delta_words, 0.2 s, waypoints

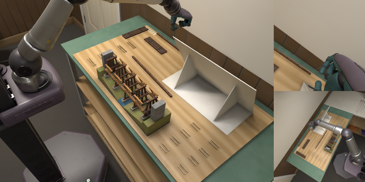R 201 606 949, 4 100 2, 82 -4 57, 8, tips 17 30 106, 18 64 107, 6 43 74, -10 40 65, -21 39 59. Base. Camera 861, 0 74 67, 100 0 0

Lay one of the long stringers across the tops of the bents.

R right 17 down 40 away 59 tipaway 1 tipright 1 open 2t500499501i499501500m500500501r500500501l500500501 B500500500
